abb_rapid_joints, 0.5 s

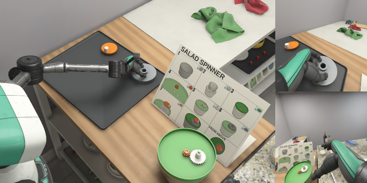R joints 21 61 26 119 -94 65 -136, 480 -305 1242, 38 69 -62, 92 -20 34, 96, tips 15 -12 123, 21 106 124, 4 106 125, -13 107 122, -28 104 102. L joints 59 58 -61 85 22 -60 125, 661 412 924, 62 -18 -77, -31 -95 -3, 30, tips 16 -15 125, 15 -78 125, 6 -43 74, -10 -41 66, -21 -39 60. Torso joints 271. Base. Camera 149 -546 2035, 30 58 -76, 90 -44 1
T_ROB_R: MoveAbsJ [20.5,61.4,25.7,118.9,-94.3,65.3,-136.3], vmax, fine, tool0;
T_ROB_R: g_MoveTo 96.0;
T_ROB_R: Set_thumb [15.0,-12.0,123.1];
T_ROB_R: Set_index [21.1,105.6,124.2];
T_ROB_R: Set_middle [3.9,106.3,125.3];
T_ROB_R: Set_ring [-12.5,106.7,121.6];
T_ROB_R: Set_little [-28.1,104.4,102.2];
T_ROB_L: MoveAbsJ [58.7,57.9,-61.0,85.5,21.7,-60.1,125.1], vmax, fine, tool0;
T_ROB_L: g_MoveTo 30.5;
T_ROB_L: Set_thumb [16.0,-15.2,124.6];
T_ROB_L: Set_index [15.2,-78.0,125.3];
T_ROB_L: Set_middle [5.9,-43.4,74.1];
T_ROB_L: Set_ring [-9.6,-40.7,66.3];
T_ROB_L: Set_little [-21.5,-38.7,59.8];
Set_torso [271.2];
Set_base [0.0,0.0,0.0];

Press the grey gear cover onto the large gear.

T_ROB_R: MoveAbsJ [20.7,61.4,25.5,118.9,-94.3,65.2,-136.2], vmax, fine, tool0;
T_ROB_L: MoveAbsJ [58.7,57.7,-61.1,85.2,21.5,-60.1,125.1], vmax, fine, tool0;
T_ROB_L: g_MoveTo 19.9;
T_ROB_L: Set_thumb [15.2,-22.6,124.7];
T_ROB_L: Set_index [15.3,-69.6,125.4];
T_ROB_L: Set_middle [5.8,-43.4,74.3];
T_ROB_L: Set_ring [-9.6,-40.7,65.9];
T_ROB_L: Set_little [-21.3,-38.7,59.8];
